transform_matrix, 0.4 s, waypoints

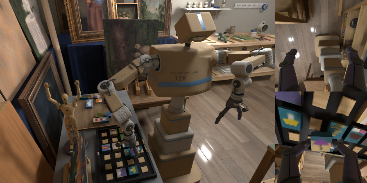R 314 -420 813, -4 19 -98, -98 -21 0, 46, tips 0 -31 146, 0 31 146. L 396 104 1023, 0 0 -100, 0 -100 0, 126, tips 0 75 146, 0 -74 147. Base. Camera 1009 -596 1648, -83 23 -50, 25 97 2
right matrix: 0.206 -0.978 -0.044 0.314 -0.959 -0.210 0.191 -0.420 -0.196 0.002 -0.981 0.813; gripper: 0.046; thumb: 0.000 -0.031 0.146; index: 0.000 0.031 0.146
left matrix: 1.000 0.000 -0.001 0.396 0.000 -1.000 0.002 0.104 -0.001 -0.002 -1.000 1.023; gripper: 0.126; thumb: 0.000 0.075 0.146; index: 0.000 -0.074 0.147
base: 0.000 0.000 0.000

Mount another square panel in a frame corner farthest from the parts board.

right matrix: 0.013 -1.000 -0.003 0.400 -0.982 -0.013 0.191 -0.383 -0.191 0.001 -0.982 0.801; gripper: 0.031; thumb: 0.000 -0.023 0.144; index: 0.000 0.017 0.144
left matrix: 1.000 0.000 -0.001 0.396 0.000 -1.000 0.002 0.105 -0.001 -0.002 -1.000 1.023
